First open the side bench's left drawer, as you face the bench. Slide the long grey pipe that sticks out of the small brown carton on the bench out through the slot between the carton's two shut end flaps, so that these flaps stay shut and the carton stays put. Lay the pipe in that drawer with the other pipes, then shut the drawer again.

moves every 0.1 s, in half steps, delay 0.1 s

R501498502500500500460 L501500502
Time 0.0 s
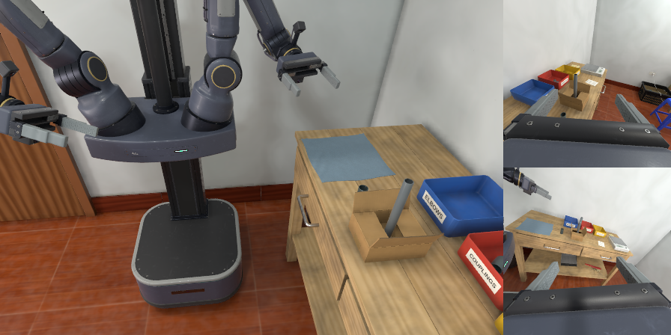C538 R414589386595529488500459409110e345517448 L541590443541523412409499458110e481507483

R507502502503502501460
R516510503505502503460
R535520503510504505500
R554530503515508508500
R575542505522512510460
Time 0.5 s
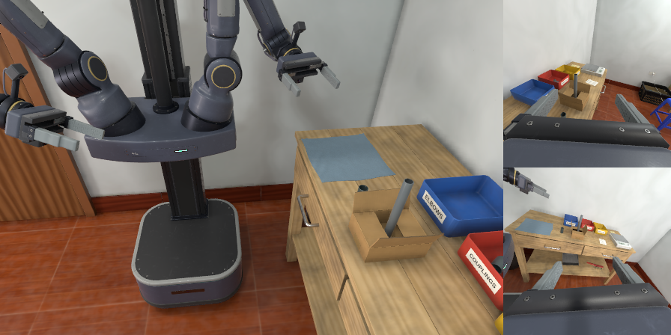C538 R419592386594532487499464407089e346517446 L541590443541523412409499458110e482507484

R586550506527514512460
R593556508530516513467
R594558511530516513500
R595560513530518513500
R595560515530520513500
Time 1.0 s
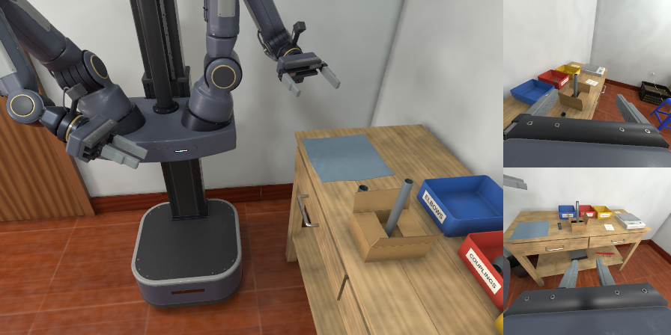C538 R442606388588545485489488401034e353520435 L541590443541523412409499458110e481507483

R594560516530520513500 L499498503
R590560519531520511500
R590562523531520511500
R588564526531522511500
R589564528531522511500
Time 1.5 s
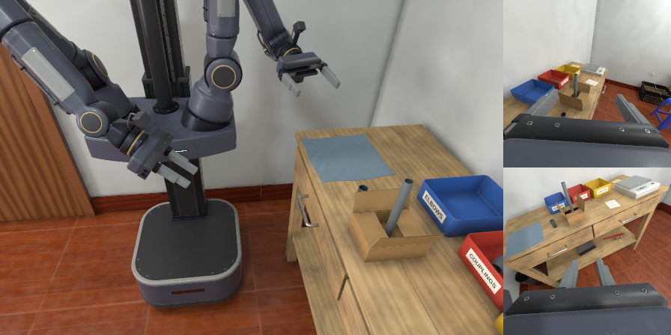C538 R466622392580559485472514405034e370527419 L541590443541523412409499458110e481507483

R585562527530522509500
R581562530530522509500
R581564535530522509500
R577564536530524509500
R575562537530524507500
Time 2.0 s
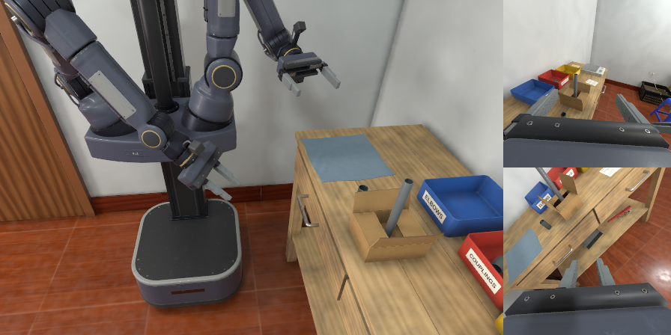C538 R487638399572568488454534418034e399534415 L541590443541523412409499458110e481507483

R572562540529524505500
R571562542531522505500
R569562545531522505500e575556511
R568562547531524505500e572560514
R564562548530524503500e563562513
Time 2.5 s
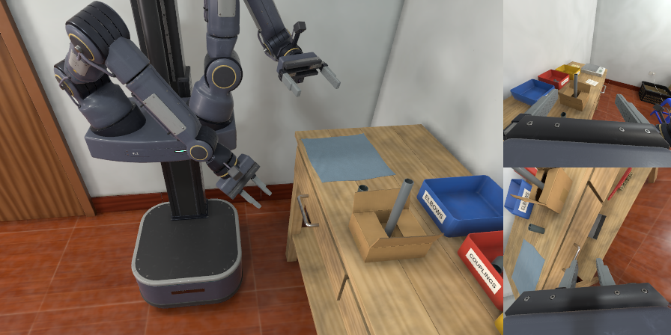C538 R506655409566575494437551442034e422548417 L541590443541524412409499458110e481507483

R563564551532522502500e555570507
R561562552532522500500e548574505
R559562552532524502500
R552556550530522501500
R547548546525518500500
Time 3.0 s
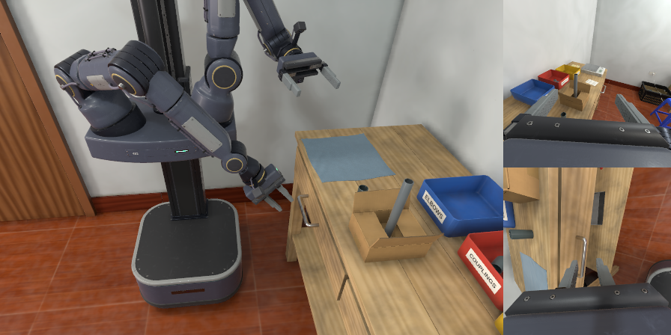C538 R525673423563577503425562476034e436566419 L541590443541523412409499458110e481508483

R533536536519514500500
R520522523512510498500
R511512513508506498500
R504504505504502499500
hold
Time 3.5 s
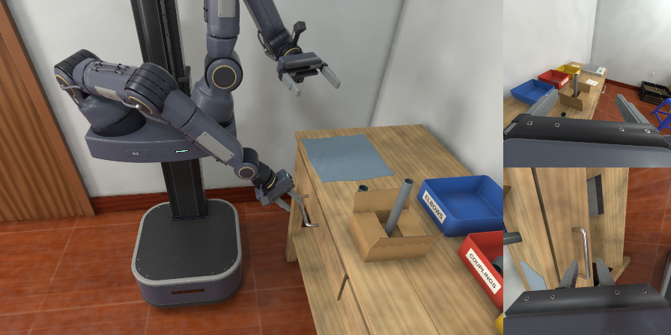C538 R532681430564576507424565492034e441579420 L541590443541523412409499458110e481508483

R498498501
hold
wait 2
R497496503
hold
hold
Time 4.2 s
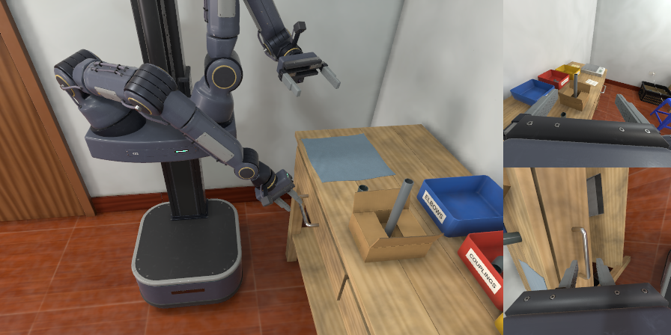C538 R532681430564576507424564492034e441579420 L541590443541523412409499458110e481508483

hold
R503504501
R509510501
R516520503
R523528505
R528532508
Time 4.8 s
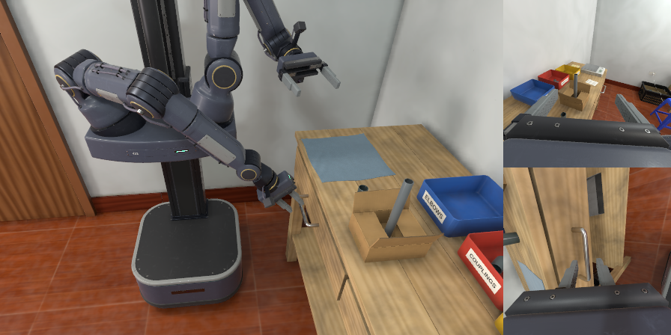C538 R534683430564577507424564492034e442582420 L541590443541523412409499458110e481508483

R527530506
R521522506
R513514502
hold
hold
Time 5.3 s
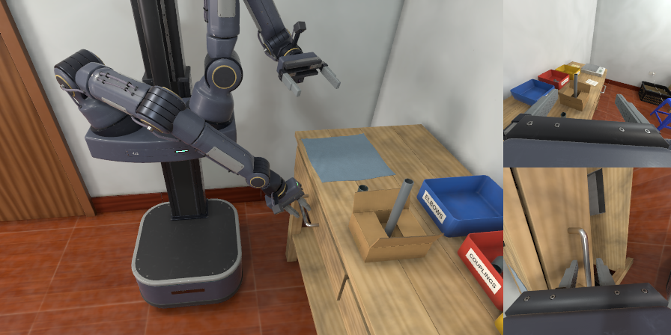C538 R540690431564576507424564492034e444594423 L541590443541523412409499458110e481508483

hold
R499498503
R499498503500500500466 L498498501500500500460
L498498501500500500460
L498498501500500500460
hold
L497498503
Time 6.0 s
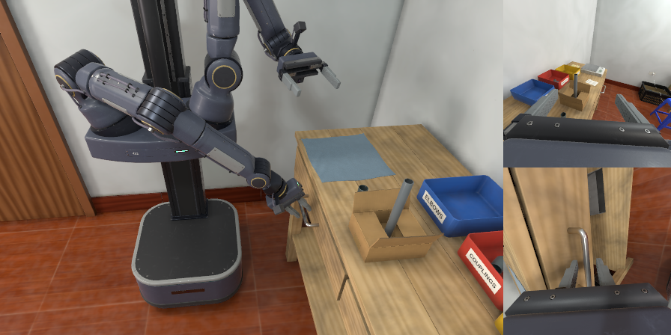C538 R540691431564577507424564492029e444594423 L541590443540524412409499458110e481508483

L497498503500500500460
L497498503500500500473
hold
hold
R492500501 L498498501
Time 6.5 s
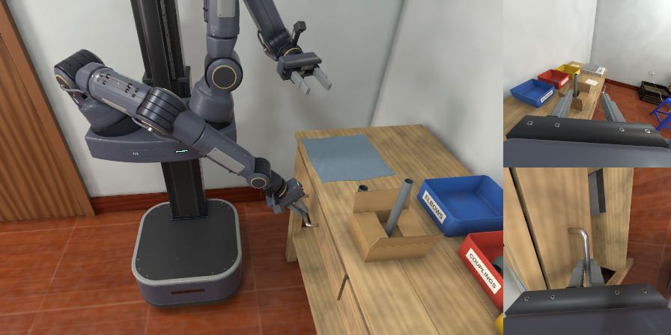C538 R540691431564576507424564492012e444594423 L541590443540524412409499458055e480508483

R485500499
R479500499
R474500498
R472500497 L502500499500498500500
R465500497 L508504499502496499500
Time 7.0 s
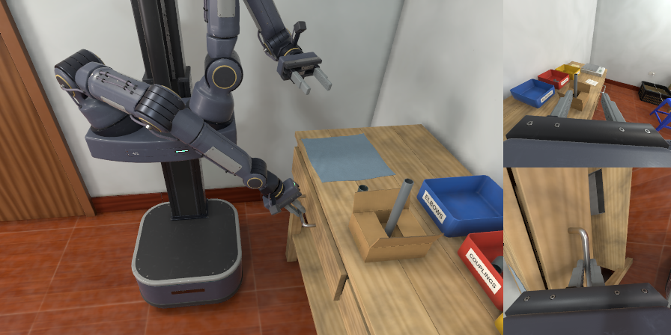C538 R537691431565576507424565492012e443592422 L541590443541524412409499458055e480508483

R459500497 L515508495503494501500
R452500495 L524510490505492503500
R448500494 L533514485508488504500
R441500494 L542516480509486503500
R435500494 L548520472511484507500
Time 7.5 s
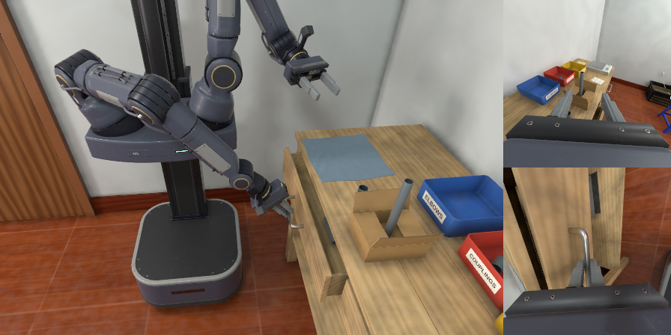C538 R529691430565576507425565492012e441585420 L547592441545528415412499452055e482508485

R428500492 L550524467513484508500
R424500491 L549524463515484508500
R417500491e480468485 L547526457516486510500
R413500491e474472479 L541524453516490511500
R406500489e471474476 L538522450517492513500
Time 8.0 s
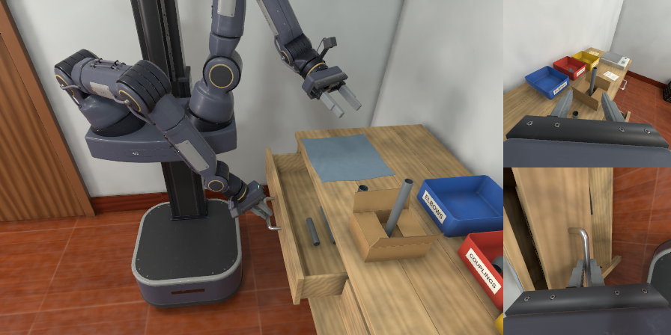C538 R509690428565576507425565491012e438576418 L561600430554542427420499440055e489508487

R397500487e466476473 L534522445517494513500
R394500486e463480472 L530520444516496511500
R394500486e460484469 L526520443517498513500
R399500487e460488469 L522516440517500513500
R408500488e461490471 L520516439517502513500
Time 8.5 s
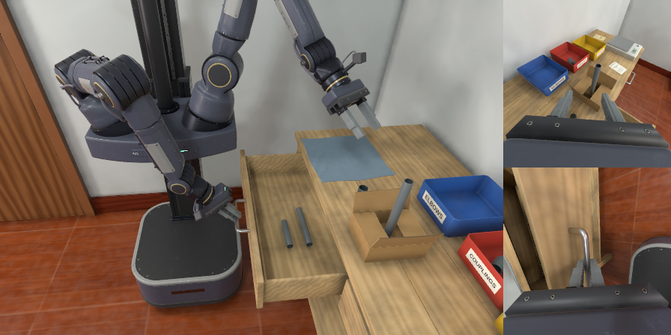C538 R485690425565576508425565491012e429571411 L570606415550559437422499437055e501511487

R414500488e465494476 L517518437517502513500
R425500491e465494478 L513514443516504511500
R438500491e468496479 L509512449516504510500
R449500491 L511508463513502508500
R458500493 L506506467511504507500
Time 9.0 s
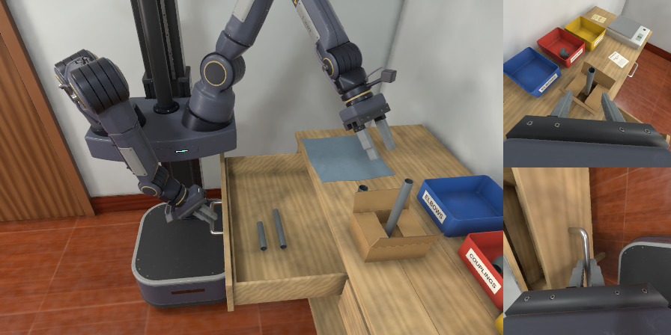C538 R468690424565576508425565491012e420570404 L574610401542572445421500439055e515517482

R468500493 L504504480
R477500495 L502502487503502501500
hold
hold
R492500496 L496496501500500500500
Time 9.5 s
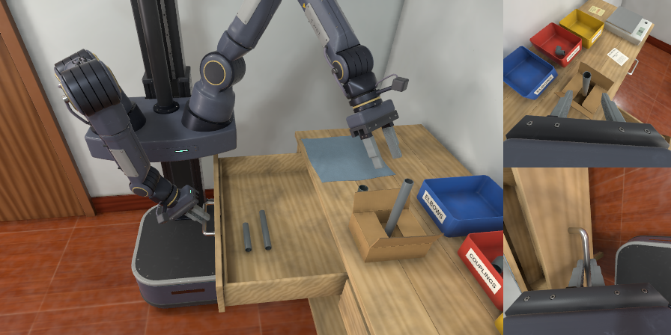C538 R462690423565576508425565491012e417570402 L576611395538577448419500441055e520520479

hold
hold
hold
hold
L497496503
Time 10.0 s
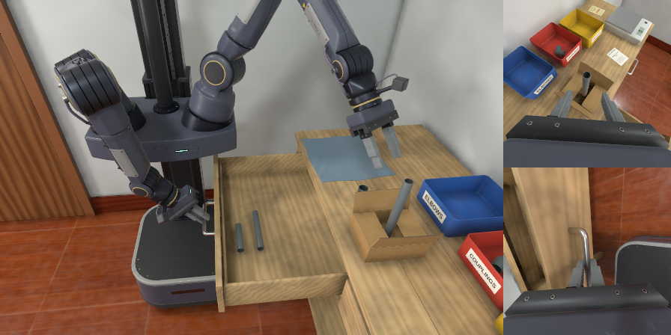C538 R462690423565576508425565491012e417570402 L576611395538577448419500441055e520520479

hold
L496496501
hold
hold
hold
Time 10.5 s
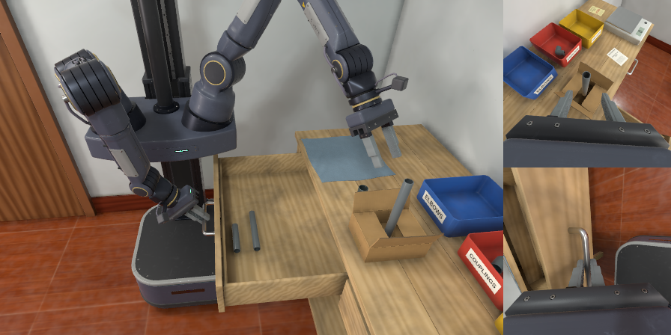C538 R462690423565576508425565491012e417570402 L575611395538577448419500441055e520520479

hold
L499504498
L503512495
L508526487
L515540480
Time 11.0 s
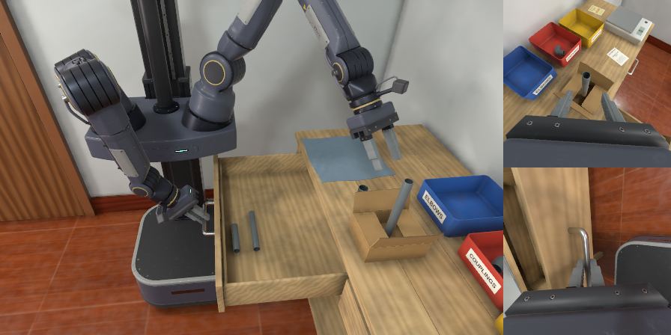C538 R462690423564576508424565491012e417570402 L576613394538577448419500441055e521520479

L520552472
L524558469
L522558470
L520554472
L516542478
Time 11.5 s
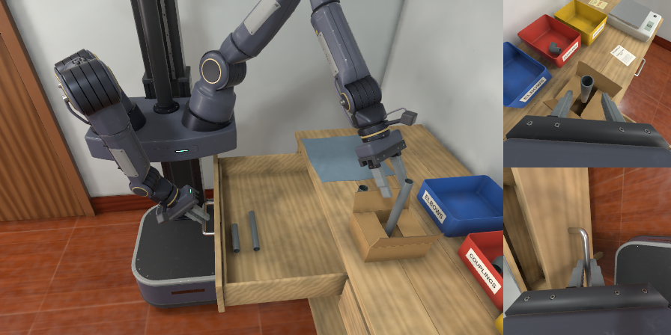C538 R462690423564576508424565491012e417570402 L582628386538577448419500441055e529528467

L512530486
L508518491
L503510495
L499502498
hold
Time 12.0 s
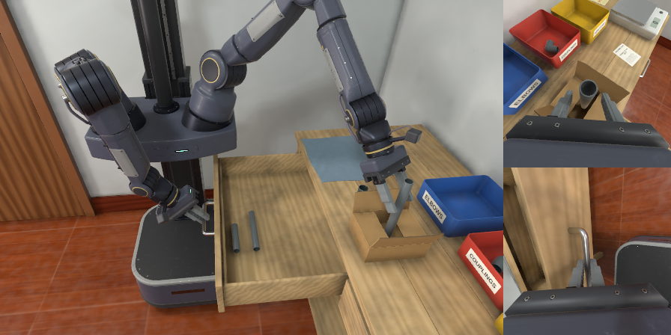C538 R462690423564576508424565491012e417570402 L585634382538577448419500441055e533533460

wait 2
L496498501500500500460
L498498501500500500460
L498498501500500500460
L499498503500500500460
L496496501500500500468
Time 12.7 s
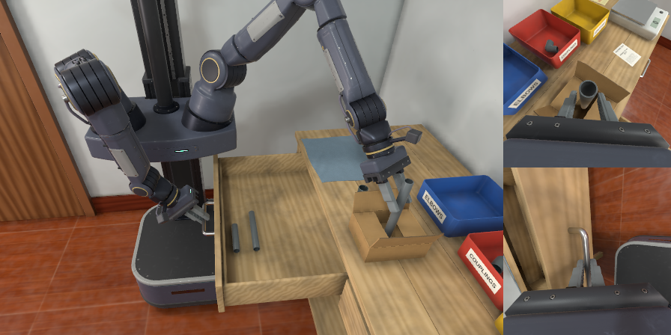C538 R462690423564576508424565491012e417570402 L585634382538577448419500441032e533534460

hold
hold
hold
L499492503
L499484503
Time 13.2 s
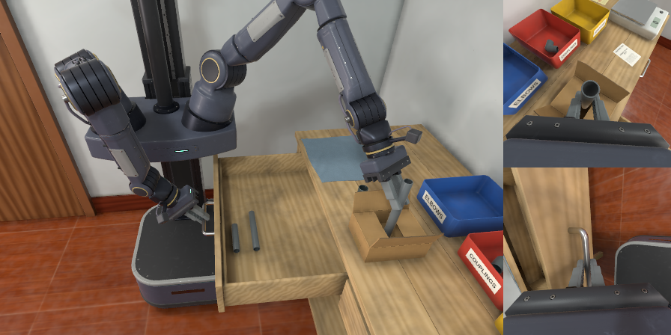C538 R462690423564576508424565491012e417570402 L585634382538577448419500441020e533534460

L496468501
L496452501
L496436501498498501500
L494426502497494505500
L489420499497490509500
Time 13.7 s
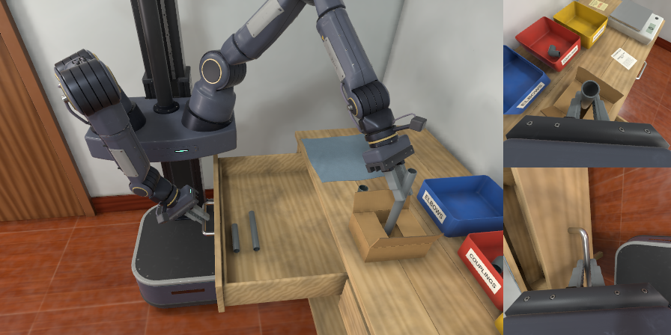C538 R462690423564576508424565491012e417570402 L585625383538577448420500440019e532531466

L480422498494486515500
L470430497492480520500
L457438497491476524500
L444450495490474528500
L433462495488474529500
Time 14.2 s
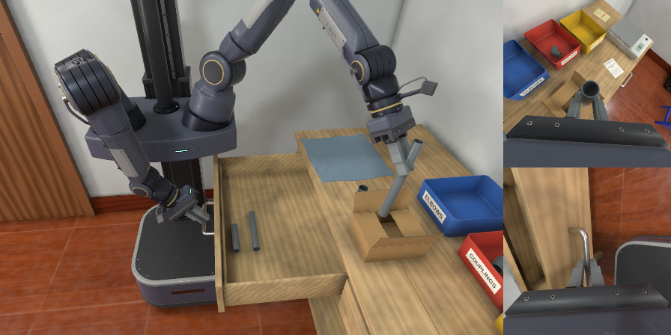C538 R462690423564576508424565491012e417570402 L579607382534579449431485430019e526524474

L423472496488474529500
L417484498490476528500
L416496500491476530500
L415506503490476533500
L418514506491476530500
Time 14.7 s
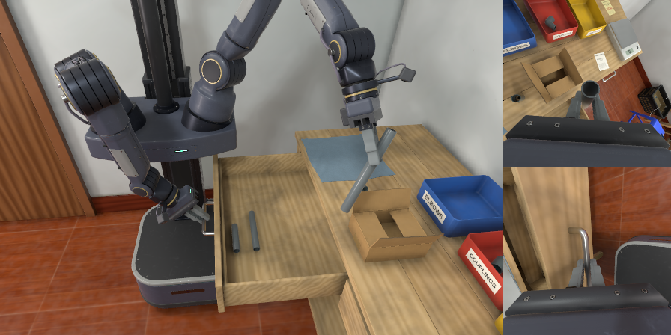C538 R462690423564576508424565491012e417570402 L559601381524582449456462419019e519519477

L419524510491476530500
L422530511491476530500
L429538515493474530500
L434544517493474530500
L439548520493474530500
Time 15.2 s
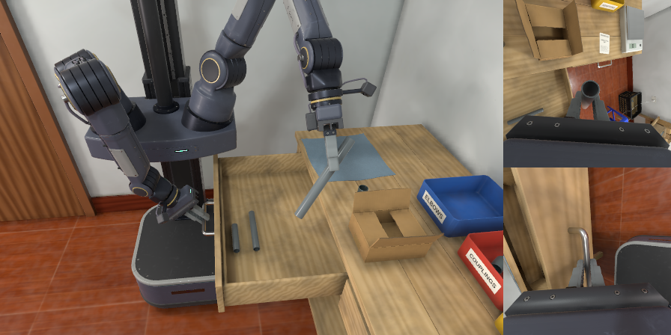C538 R462690423564576508424565491012e417570402 L541607383514583446484448416019e515517478

L446550522492474528500e511506496
L451552522494474527500e516510493
L457554523494472527500e519512487
L461556523494470527500e517512480
L464556524492470528500
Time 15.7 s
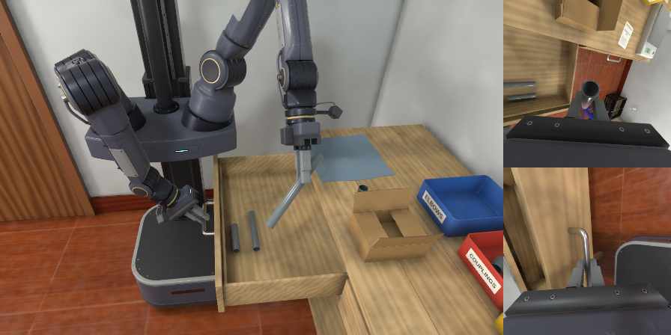C538 R462690423564576508424565491012e417570402 L527620388506582444518444419019e517518477

L466558524492470528500
L472558524494470527500
L476558525495470525500
L483556526495468523500
L483558526493468523500
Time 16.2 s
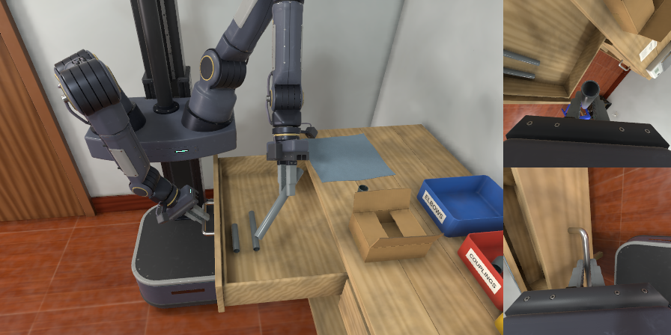C538 R462690423564576508424565491012e417569402 L520636394501580440552448432019e518521466

L485556526493470523500e545544458
L487558525494468525500e552554460
L489558525492468526500e552562460
L489558525491470524500e553568462
L491556524493470523500e553576468
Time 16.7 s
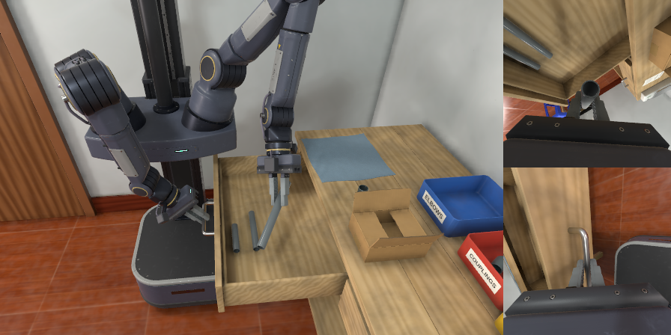C538 R462690423564576508424565491012e417569402 L516653400502576435581461457019e528533453

L490556522493468523500
L492558521491470524500
L493560523491470524500
L495560525491470524500
L495560523491470524500
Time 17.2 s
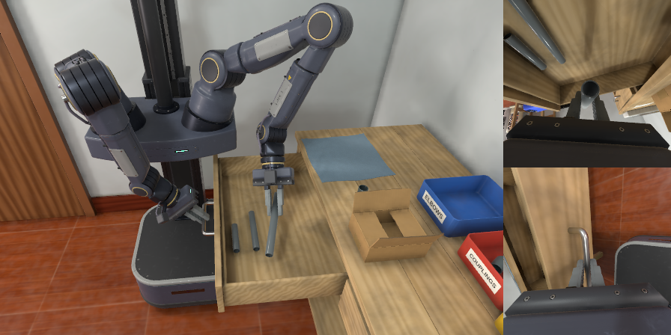C538 R462690423564576508424565491012e417569402 L514667406504572431595476481019e543555447

L496558520490472522500
L495552518492476520500e539592529
L497538516492482515500e530572534
L497526511496488512500e518550530
L498514507498494507500e507526515
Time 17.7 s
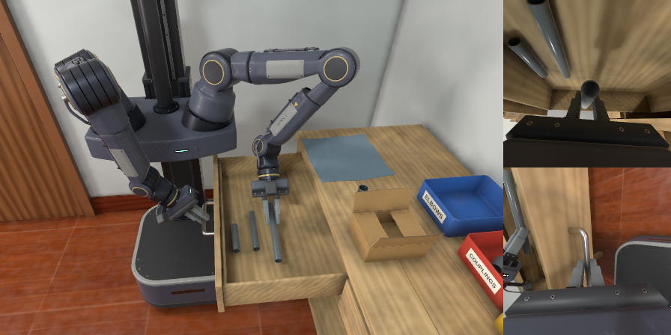C538 R462690423564576508424565491012e417569402 L514682411508568427600496506019e554579452

L499506503499498503500
hold
hold
hold
L498502501
L497510503
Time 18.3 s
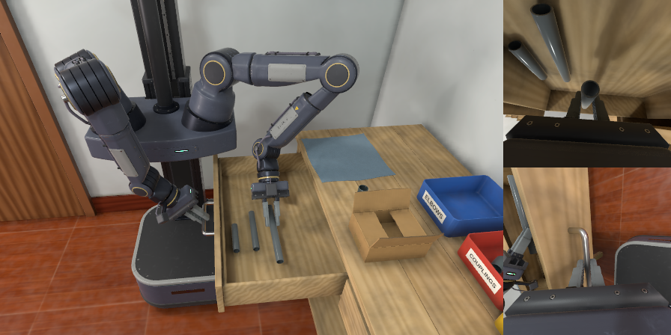C538 R462690423564576508424565491012e417569402 L514685412508567426599500511019e555583454

L497522505
L500530506
L498538507
L498538507
L497532505
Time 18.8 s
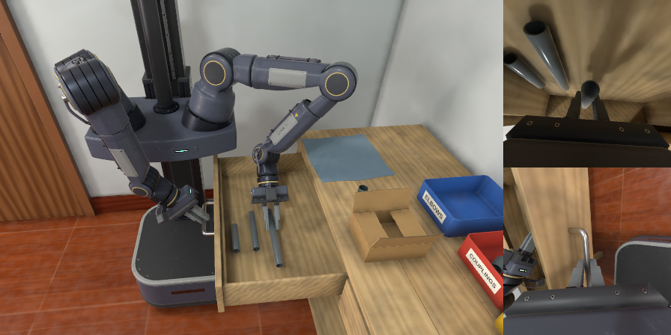C538 R462690423564576508424565491012e417569402 L514692413508567426599500511019e555590454

L497524503
L499516503
L499508503
hold
hold
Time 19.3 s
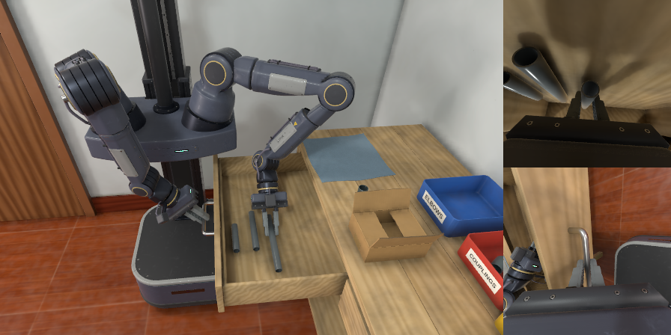C538 R462690423564576508424565491012e417569402 L514698413508567426599500511019e555596455

hold
L500498500500498500516
hold
L498498501
hold
hold
